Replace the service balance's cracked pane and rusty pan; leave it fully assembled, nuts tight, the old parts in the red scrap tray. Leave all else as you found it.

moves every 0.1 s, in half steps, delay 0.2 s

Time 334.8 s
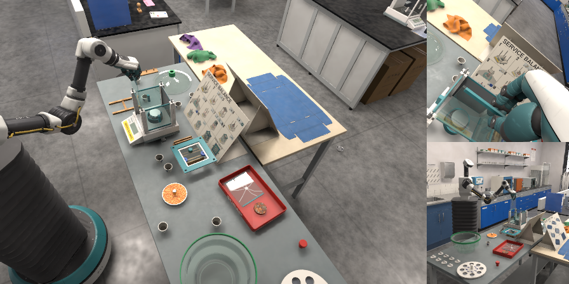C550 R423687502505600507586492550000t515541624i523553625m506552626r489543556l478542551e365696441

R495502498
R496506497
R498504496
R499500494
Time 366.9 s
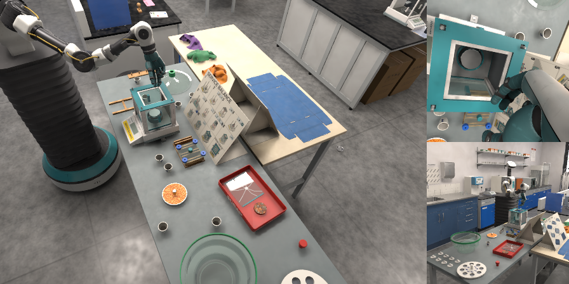C550 R445697508518562423517575564038t515520625i524573625m506573625r490540566l479539560e366683524

R496496502
B499499501
B498497502
B496495503
B494493504
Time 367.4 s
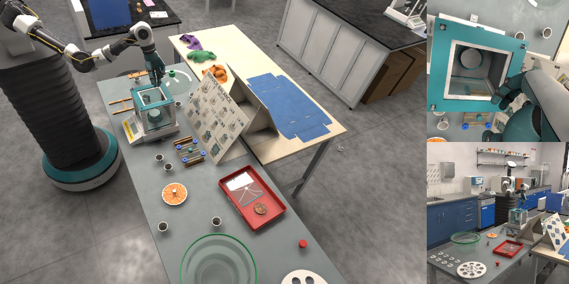C550 R445697508518561423517575564038t515520625i524573625m506573625r490540566l479539560e366683523

B492491505
B491489506
B490488508
B489486509
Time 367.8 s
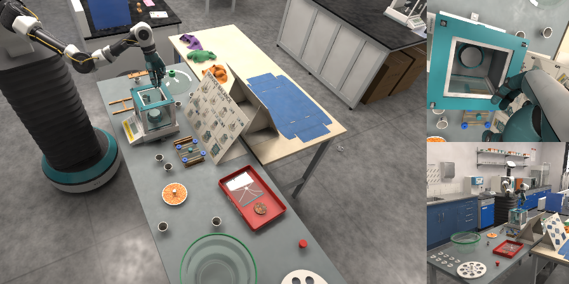C550 R446697506519561423517575564038t515520625i524573625m506573625r490540566l479539560e366683521

B487484510
B485482511
B484480512
B483479512
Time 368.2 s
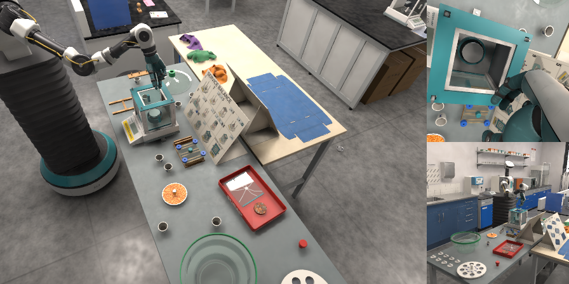C550 R447697503521561424515575564038t515520625i524573625m506573625r490540566l479539560e367683516

B481477513
B481476514
B480475516
B479473517
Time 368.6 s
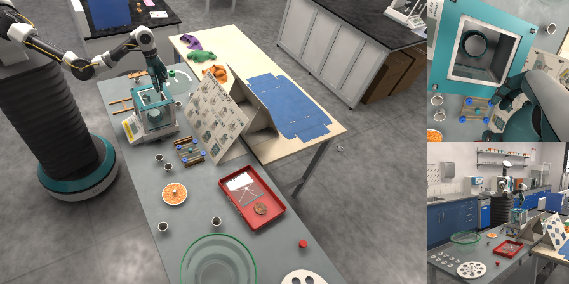C550 R450697498524561425513575565038t515520625i524573625m506573625r490540566l479539560e369683508

B477472517
B476470518
B475469518
B475468519
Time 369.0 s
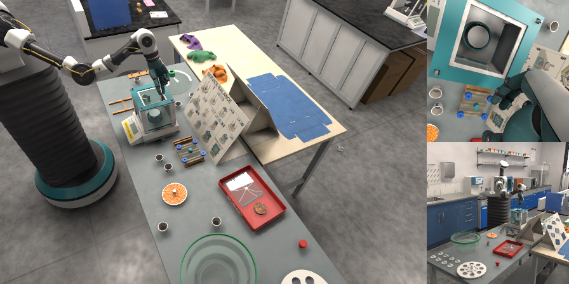C550 R453697493527561426509575566038t515520625i524573625m506573625r490540566l479539560e372683499

B473467520
B473467520
B472465521
B473465521
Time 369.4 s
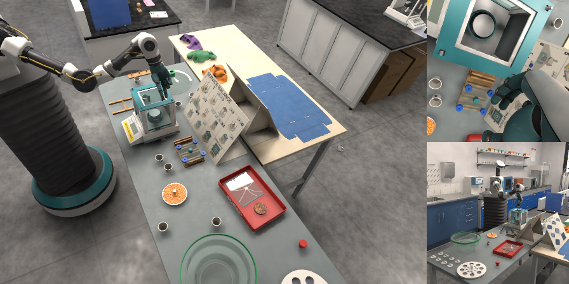C550 R457697486531561428506575566038t515520625i524573625m506573625r490540566l479539560e376683488

B472464521
B471464521
B471464522
B471463522
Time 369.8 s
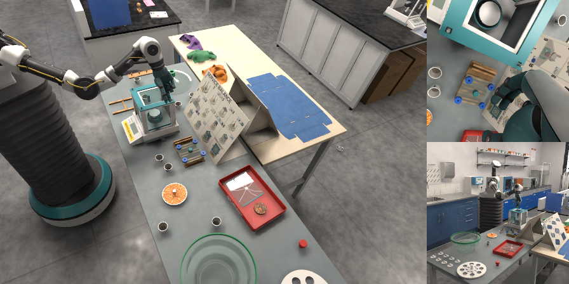C550 R462697480536561430502575566038t515520625i524573625m506573625r490540566l479539560e382683476

B471463522
B471464522
B471464522
B471463522
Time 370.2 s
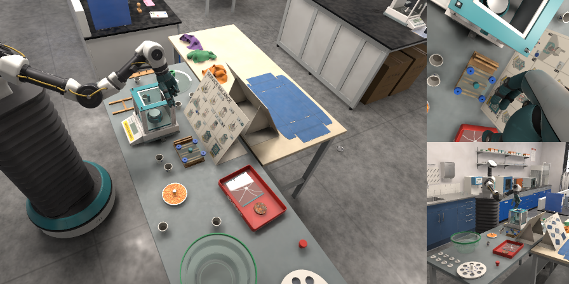C550 R468697473540561432497575566038t515520625i524573625m506573625r490540566l479539560e388683464

B471463522
B472465521
B471465521
B472465521
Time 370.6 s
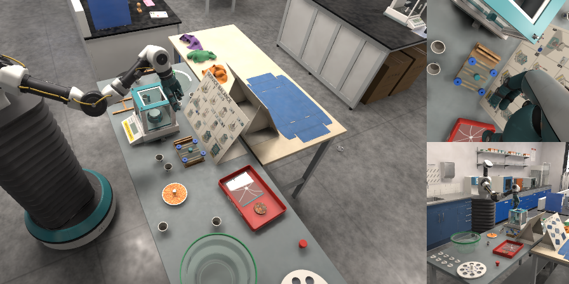C550 R475697467545561435493575566038t515520625i524573625m506573625r490540566l479539560e395683453

B473465521
B473466520
B474468519
B475469519
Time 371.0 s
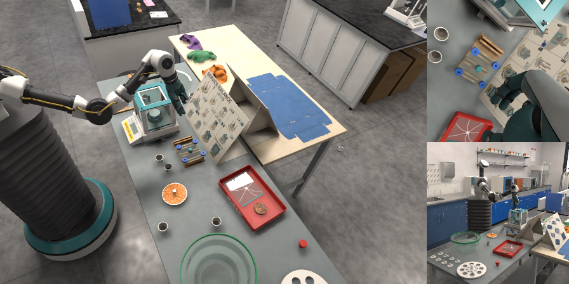C550 R481697461549561438489575565038t515520625i524573625m506573625r490540566l479539560e402683442

B476470519
B477471518
B478472516
B479473516
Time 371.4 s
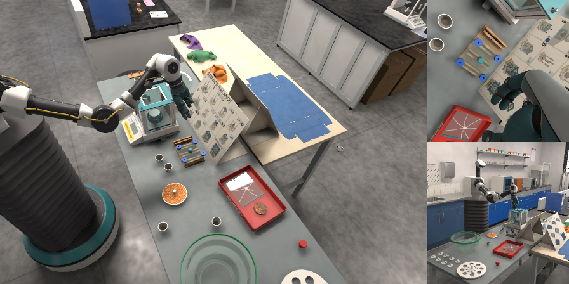C550 R487697456552561441485575565038t515520625i524573625m506573625r490540566l479539560e409683433

B480475515
B480476514
B482478513
B483479513
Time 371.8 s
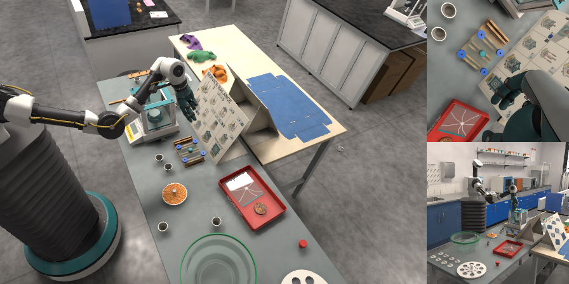C550 R493697452555561443482575564038t515520625i524573625m506573625r490540566l479539560e416683425

B485481512
B486483511
B487485509
B489486508
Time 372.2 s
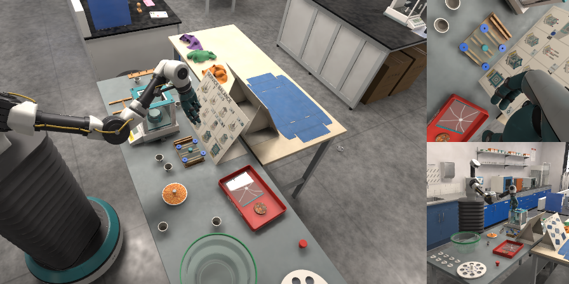C550 R497697449557561445480575563038t515520625i524573625m506573625r490540566l479539560e422683420

B491488507
B492490506
B493492505
B495494504
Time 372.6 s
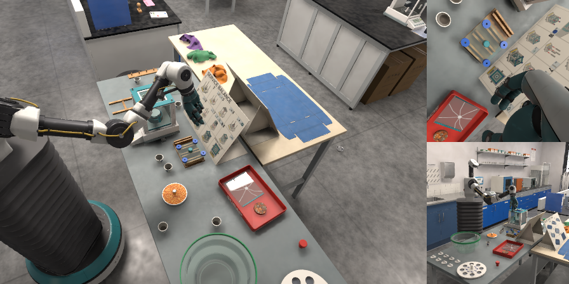C550 R500697447558561447478575563038t515520625i524573625m506573625r490540566l479539560e425683416

B496496503
hold
hold
hold
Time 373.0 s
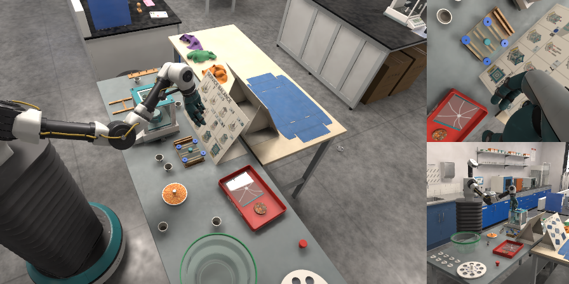C550 R501697447559561448477575562038t515520625i524573625m506573625r490540566l479539560e427683414

hold
hold
hold
hold
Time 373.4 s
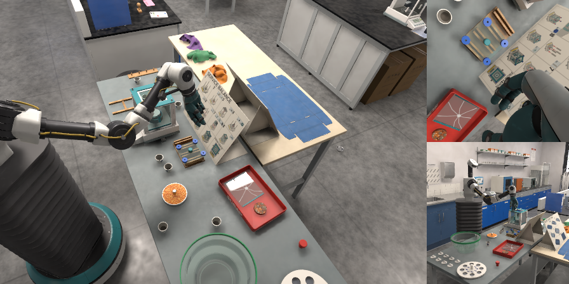C550 R501697447559561448477575562038t515520625i524573625m506573625r490540566l479539560e427683414

hold
hold
R496514509509514500500
R495534521520530498500
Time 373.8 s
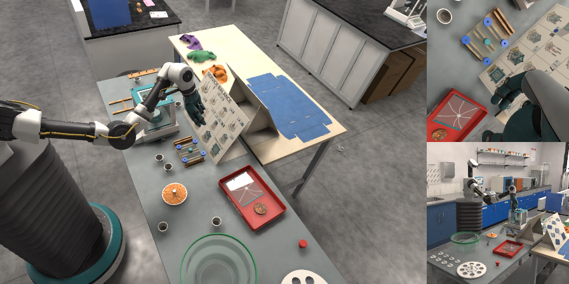C550 R501697447559561448477575562038t515520625i524573625m506573625r490540566l479539560e427683414

R494552531529542498500
R494558535533548498500
R494560538536552499500
R494562538536552499500
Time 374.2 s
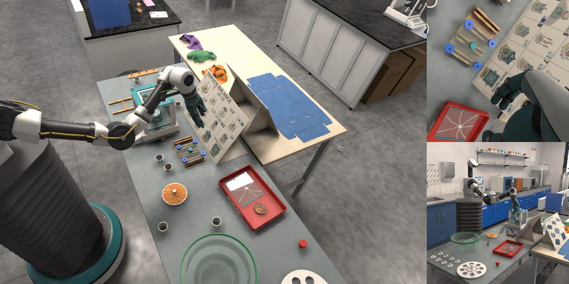C550 R500705451548568445492566575038t515520625i524574625m506573625r490540566l479539560e426685415

R494560535536552499500
R493562533536552499500
R493560533536552499500
R492564534536552499500
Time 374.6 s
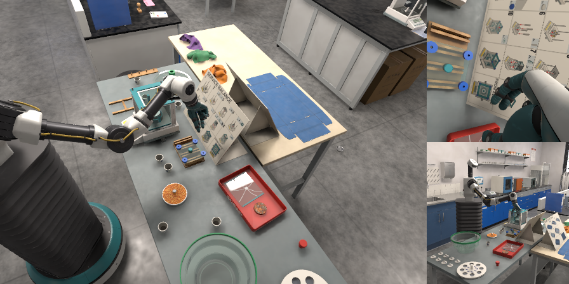C550 R499719459529581449522546586038t515520625i524574625m506573625r490540566l479539560e424689414

R493564533536552499500
R492562532535552501500
R492562532537552500500
R491564533537552500500
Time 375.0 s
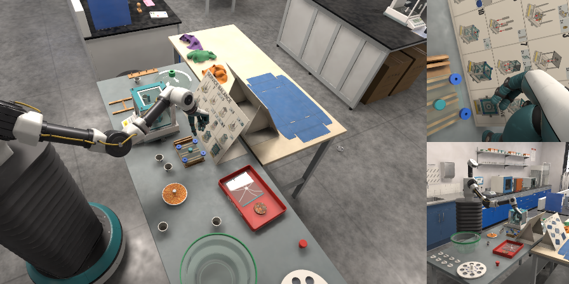C550 R498732466513592462552526581038t515520625i524574625m506573625r490540566l479539560e421694413

R490566531537552500500
R489564529537550500500
R488558525534546499500
R491548521530538500500
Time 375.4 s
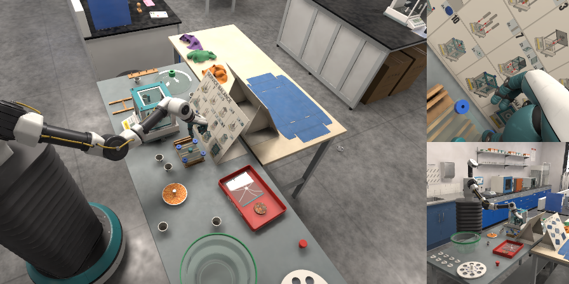C550 R496746473502599483577509563038t515520625i524574625m506573625r490540566l479539560e417699412

R493528513520522498500
hold
R496498500502502499500
hold
